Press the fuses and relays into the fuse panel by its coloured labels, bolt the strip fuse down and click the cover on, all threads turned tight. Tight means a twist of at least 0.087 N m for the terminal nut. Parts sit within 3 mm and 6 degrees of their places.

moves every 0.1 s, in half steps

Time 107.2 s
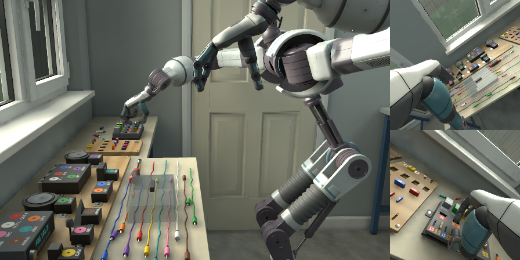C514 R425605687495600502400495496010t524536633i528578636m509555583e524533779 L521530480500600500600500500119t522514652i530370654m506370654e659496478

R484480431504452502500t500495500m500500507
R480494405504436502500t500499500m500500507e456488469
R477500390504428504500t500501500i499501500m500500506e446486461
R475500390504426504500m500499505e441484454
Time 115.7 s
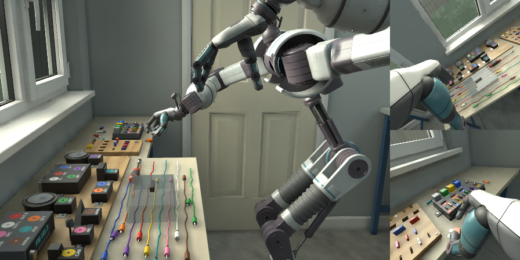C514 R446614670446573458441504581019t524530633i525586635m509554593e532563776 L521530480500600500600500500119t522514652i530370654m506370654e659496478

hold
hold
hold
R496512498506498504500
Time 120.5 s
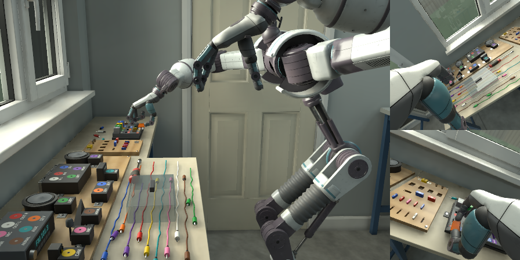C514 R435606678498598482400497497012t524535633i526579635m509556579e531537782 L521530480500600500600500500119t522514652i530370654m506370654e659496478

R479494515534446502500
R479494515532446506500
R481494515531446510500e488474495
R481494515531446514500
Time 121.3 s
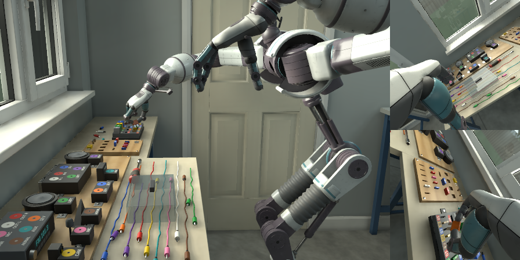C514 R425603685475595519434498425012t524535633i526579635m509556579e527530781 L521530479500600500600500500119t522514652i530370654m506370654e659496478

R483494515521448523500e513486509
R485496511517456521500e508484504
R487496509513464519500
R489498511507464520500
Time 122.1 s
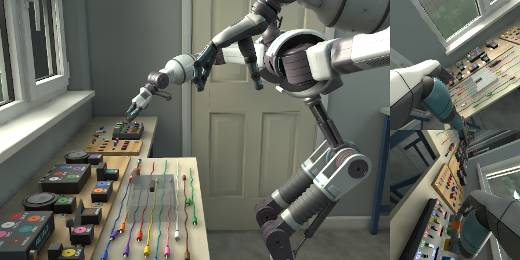C514 R418601689438579503487493401012t524535633i526579635m509556579e534526785 L521530480500600500600500500119t522514652i530370654m506370654e659496478

R492502507497474518500t501507498e519530509
R489506509497474518500t501508497e520550507
R489510511499472518500t501509497i502492497e514554503
R490514507499476516500e510550501
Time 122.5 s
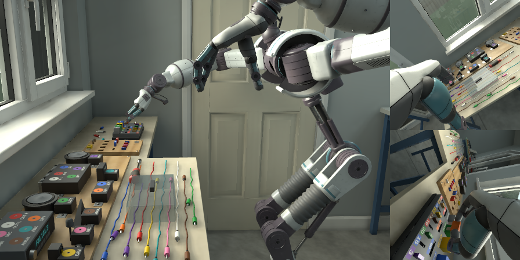C514 R416601691429570489507491401012t525535633i526579635m509556579e538534786 L521530480500600500600500500119t522514652i530370654m506370654e659496478

R492522503e506542498
R496522500i501491496e498524496
R498512498500498502500t500507498i500493497e498508498
R500504500t500505498i500495498
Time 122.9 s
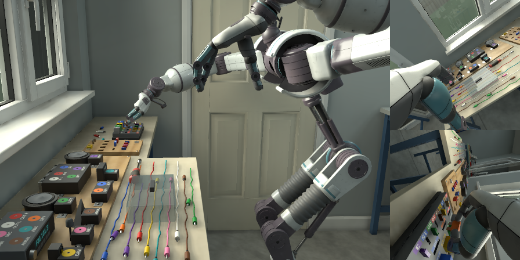C514 R415605691428568486511491401012t524535633i526579635m509556579e538540786 L521530479500600500600500500119t522514652i530370654m506370654e659496478

R500500500500500500500t500504499i500496499
R500500500
R500500500
R502504500500500498500i501496498
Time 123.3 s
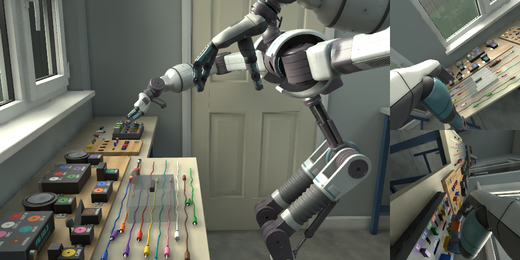C514 R415605691428568486511491401012t524535634i526579635m509556579e538540786 L521530479500600500600500500119t522514652i530370654m506370654e659496478

R502508500502498496500
R500512500504498496500
R500512500502498498500
R500512498
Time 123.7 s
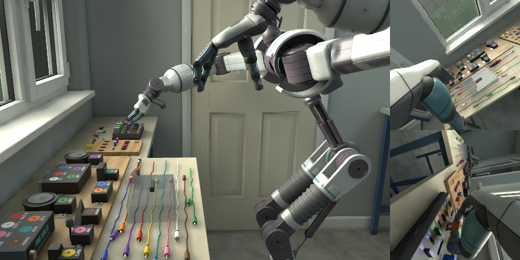C514 R415607691430570486512492401012t524535634i526579635m509556579e537540785 L521530479500600500600500500119t522514652i530370654m506370654e659496478

R500512500
R500508500
R500504500
Rt501505498i501495498
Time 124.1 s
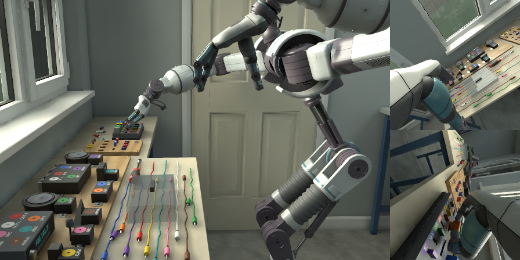C514 R415609690430570486512492401012t524535633i526580635m509556579e537541785 L521530479500600500600500500119t522514652i530370654m506370654e659496478

Rt501506498i501494498
Rt501507498i501493497
R498504500t501509497i501491496
R500508500t501510497i501490496
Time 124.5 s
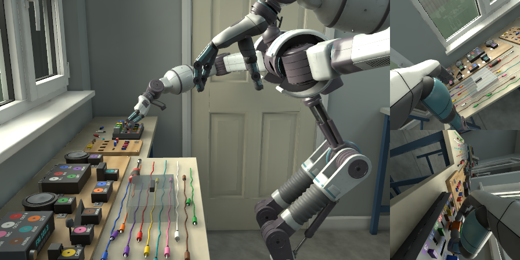C514 R415609691430570486512492401012t524535633i526579635m509556579e537541785 L521530479500600500600500500119t522514652i530370654m506370654e659496478

R500512500
R498516500i502490496
R498514500
R500514500
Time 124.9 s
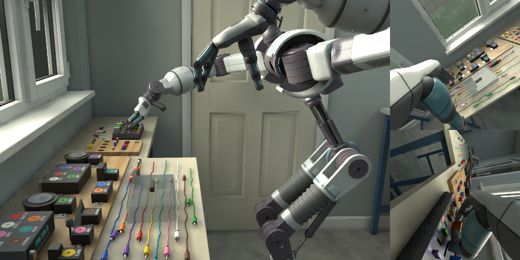C514 R415611690430570486512492401012t523535633i526579635m509556579e537542785 L521530479500600500600500500119t522514652i530370654m506370654e659496478

R498508500
R498500500
R498498500
hold
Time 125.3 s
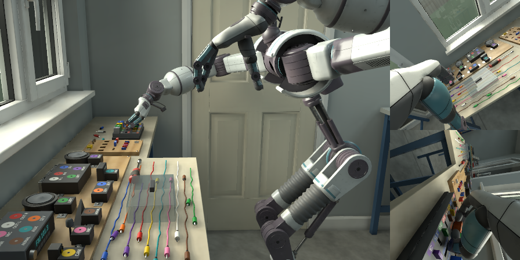C514 R415611691430570486512492401012t523535634i527579635m509556579e537542785 L521530479500600500600500500119t522514652i530370654m506370654e659496478

hold
Rt502508497i501492497
Rt501503499i500497499
Rt500499500i500501500
hold
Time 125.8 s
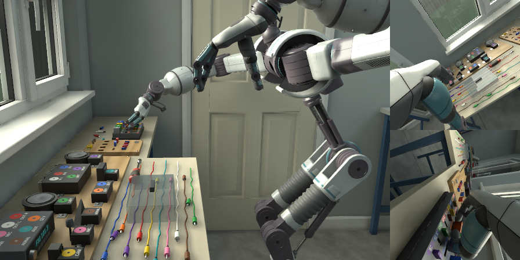C514 R415611691430570486512492401012t524535634i526579635m509556579e537542785 L521530479500600500600500500119t522514652i530370654m506370654e659496478

Rt500499500i500501500
R500500500t500499500i500501500
Rt500497500i500503500
Rt500495500i500505500
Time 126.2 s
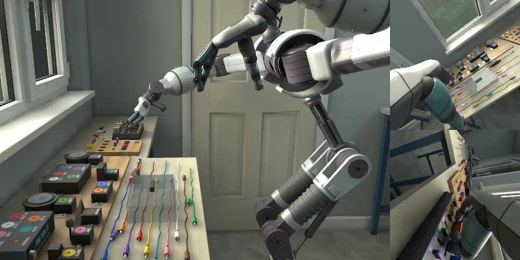C514 R415611691430570486512492401015t523533634i527581635m509556579e537542785 L521530479500600500600500500119t522514652i530370654m506370654e659496478

Rt500496500i499505500
Rt500499500i499503500m500499505
Rm500498509
R500498500m500498509
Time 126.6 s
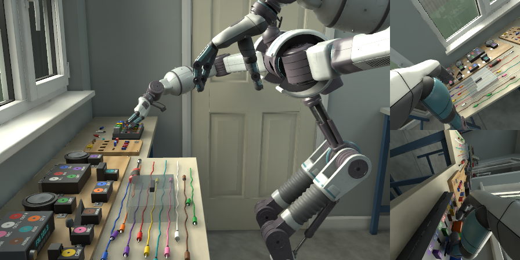C514 R415611691430570486512492401020t523530634i526586635m509555583e537542785 L521530479500600500600500500119t522514652i530370654m506370654e659496478

R500494500m500500507
R500482500m500500505
R502470500m500500504
R502468500e502480504
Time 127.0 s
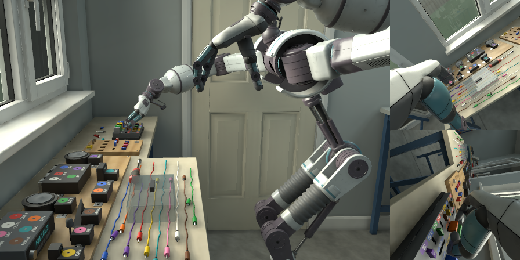C514 R415607691430570486512492401019t523530634i526586635m509554591e537541785 L521530480500600500600500500119t522514652i530370654m506370654e659496478

R502474500
R500484500m500501501
hold
hold
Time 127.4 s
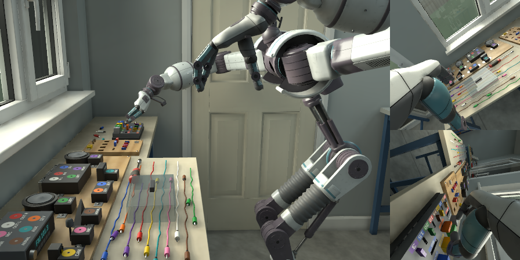C514 R415603690430570486512492401019t523530634i526586635m509555593e538538786 L521530479500600500600500500119t522514652i530370654m506370654e659496478

hold
R496500500499506478500t501502499i500499500
R492498500499512454500t501505500i500496501
R486498497500518434500e428462463
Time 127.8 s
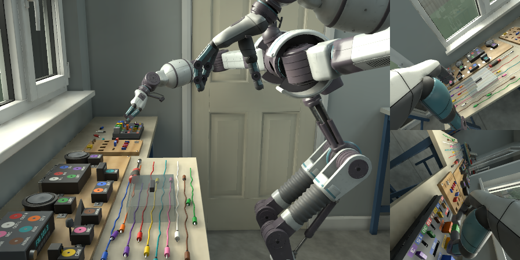C514 R415604691446583489505490401016t524533633i526584635m509555593e533536784 L521530480500600500600500500119t522514652i530370654m506370654e659496478

R486502497501520422500i500495500e413460451
R486500497501522418500t500502500i501494500
R488502499501520424500
R490502499500516442500t500502500i501495500
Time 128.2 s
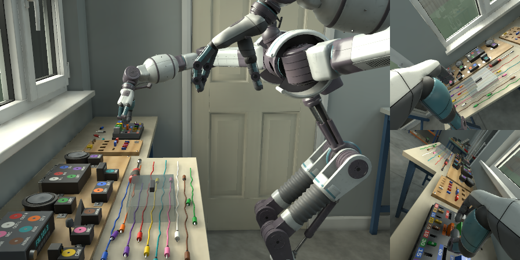C514 R415605690497600493485493401010t524536633i526577636m509555593e515531772 L521530479501600500600499500119t522514652i530370654m506370654e659496478

R494502500500510462500t500502500i501495500
R498502500501506480500t500503500i501495500e475492478
Rt499503500i500495500
Rt500504500i500495500
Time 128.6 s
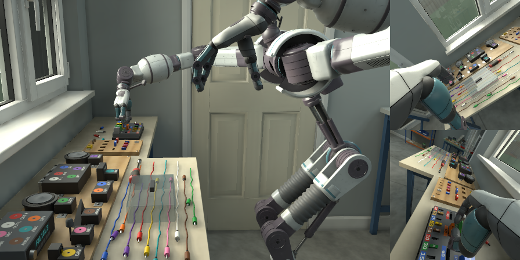C514 R415605690510599493480495402003t524539634i527571636m509555593e509530767 L521530479500600500600500500119t522514652i530370654m506370654e659496478

Rt500504500i500495500
Rt500505500i501495500
Rt500505500i501496500
Rt500505500
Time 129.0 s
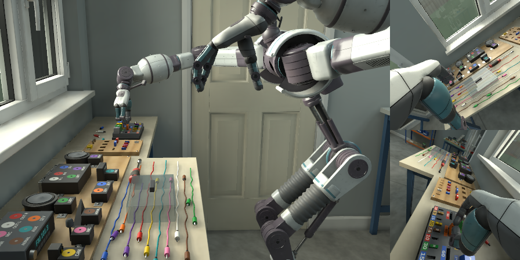C514 R415605690510599493481496402000t524545634i528566636m509555593e509530767 L521530480500600500600500500119t522514652i530370654m506370654e659496478

Rt500505500
Rt500505500
Rt500505500
Rt501506496i501494496m500500499
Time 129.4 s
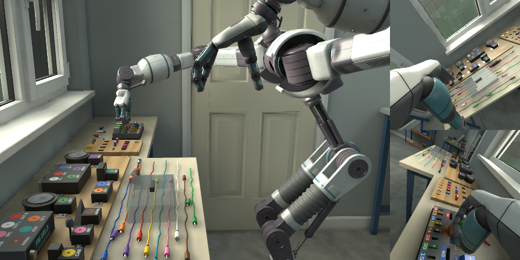C514 R415605690510599494481496402000t524549634i528566636m509555593e509530767 L521530479500600500600500500119t522514652i530370654m506370654e659496478

Rt501504497i501495497m500499496
R500502500t500501498i500497498
R500508500m500500496
R500514500t500501499i500499499m500500496
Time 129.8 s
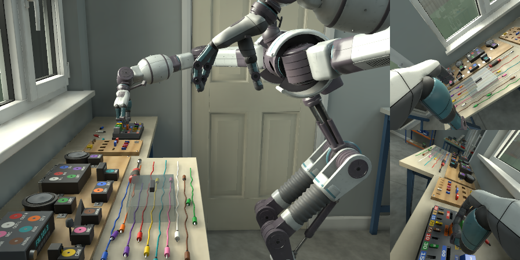C514 R415606690510599493481496402000t524548633i528565635m509554588e509530767 L521530479500600500600500500119t522514652i530370654m506370654e659496478

R500512500
R500508500m500500497
R500510500t501505498i501495498m500500499
R500514500t503516491i503485491
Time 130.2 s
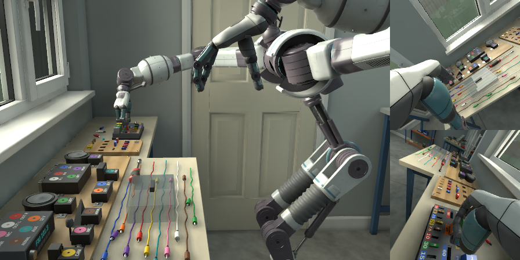C514 R415607690510599493481495402000t524549632i528565634m509554585e509531767 L521530479500600500600500500119t522514652i530370654m506370654e659496478

R502520500t505525484i505477483m500500498
R502528500t506528482i506475481m500500497
R500534500t505527482m500500496
R500532502m500500497
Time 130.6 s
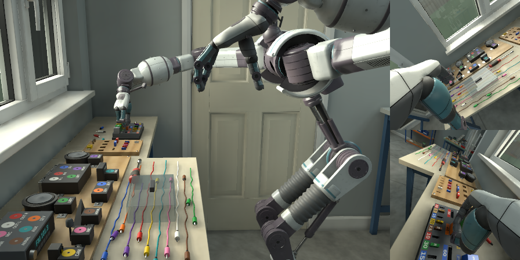C514 R415609690509599493481495402000t524550632i528563633m509554582e509532766 L522530479500600500600500500119t522514652i530370654m506370654e659496478

R502532502m500501497
R502522502
R500498502m500501498e500492502
R500484502i506476483e504486504
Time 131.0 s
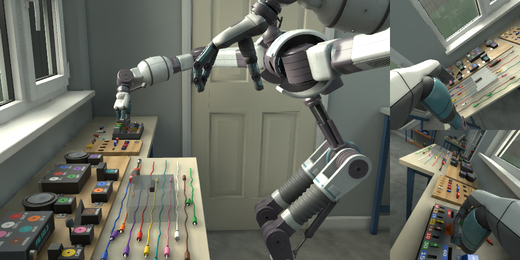C514 R415608690510599494481496402000t524550632i528563634m509555579e509532766 L521531480501600500600499500119t522514652i530370654m506370654e659496478

R500484502i506476482
R502488500t505526483i505477483
Rt505523486i505480486
Rm500500501
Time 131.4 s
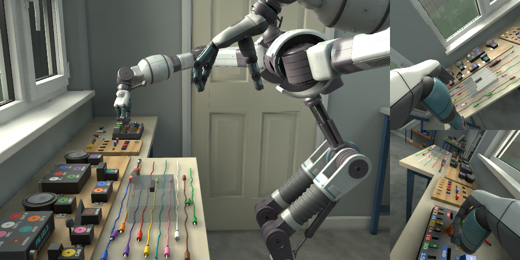C514 R415606690510599494481496402000t524550633i528563634m509556579e509530767 L521530479500600500600500500119t522514652i530370654m506370654e659496478

Rt504521487i504481487
Rt504519488i504483488
R500500492500504500500t504516489i504486490m500500501
R504496474502514502500t502505494i502498495m500499505
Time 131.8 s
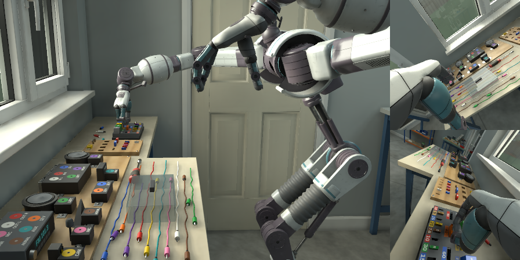C514 R415606689510599493478496403000t524550633i528563634m509555580e509530767 L521530480500600500600500500119t522514652i530370654m506370654e659496478

R507494454504530504500t500490500i499512500m500498509
R510494433506544504500t500483502i498519502m500499511e513462513
R513498423506550506500m499501508e504452504
R510498429506546506500t500491501i499509502m499501505e494446494
